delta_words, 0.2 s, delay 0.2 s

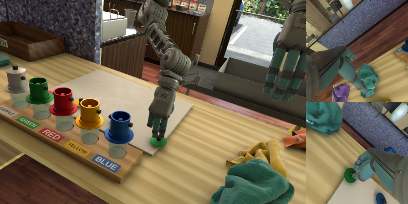R 87 415 558, -1 100 1, -30 0 -95, 12, tips 15 34 124, 24 60 125, 6 61 126, -10 40 66. L 267 148 414, 0 100 0, 45 0 89, 96, tips 15 12 123, 21 -106 124, 4 -106 125, -13 -107 122. Camera 471, 8 49 87, 99 -15 0

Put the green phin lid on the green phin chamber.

R right 2 down 8 away 3 open 13t500493500i500506500m500506499r500500500 L right 0
